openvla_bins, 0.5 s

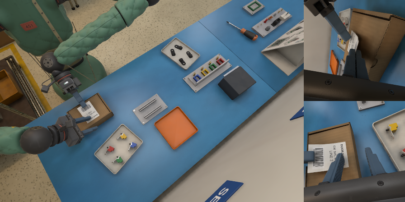R -257 96 724, 54 -14 83, 61 75 -27, 44. L -299 16 748, 52 83 20, -31 -4 95, 0. Base. Camera 1692, 3 -36 -93

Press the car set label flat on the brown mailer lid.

128 129 131 128 128 128 103 128 128 128 128 128 128 0 128 128 128
